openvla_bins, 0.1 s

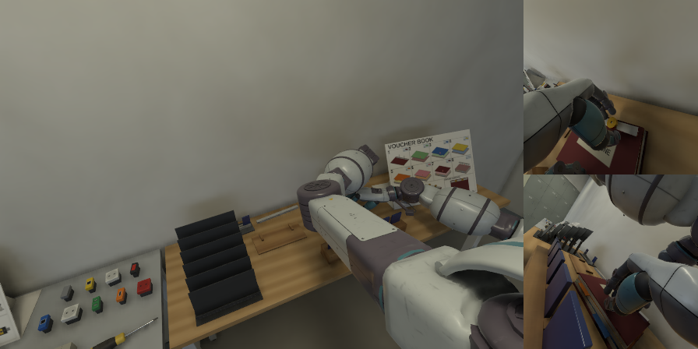R 377 158 1065, -48 65 59, -85 -52 -13, 5, tips 22 46 153, 33 71 155, 9 72 154. L 330 95 1163, 9 83 55, 95 10 -30, 37, tips 22 -29 153, 34 -86 155, 9 -86 154. Base. Camera 822, -10 -83 -55

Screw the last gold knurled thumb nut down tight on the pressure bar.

128 128 128 128 128 128 41 128 127 129 128 128 128 128 128 128 128 128 128 128 128 128 79 128 128 128 128 129 128 128 128 128 128 128 128
